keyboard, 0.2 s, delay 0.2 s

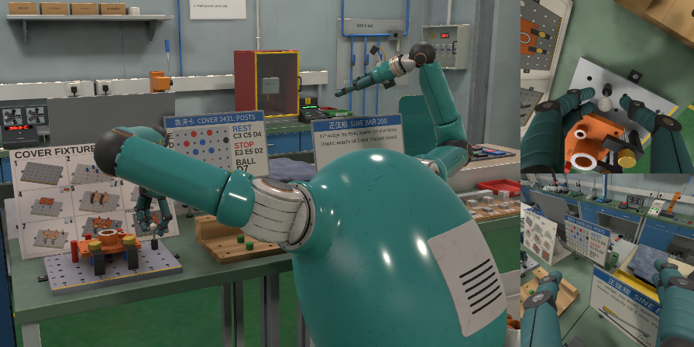R 264 144 1713, -77 42 49, 49 -11 86, 126, tips 0 -75 146, 12 74 147, -12 74 147. L -282 471 1416, -6 100 3, 74 6 -67, 34, tips 0 26 145, 12 -25 146, -12 -25 146. Base. Camera 547, 0 23 97, 100 1 0

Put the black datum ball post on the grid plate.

L> d10 r35 s22 z25 thumb 0 10 0 index 0 -10 0 middle 0 -10 0
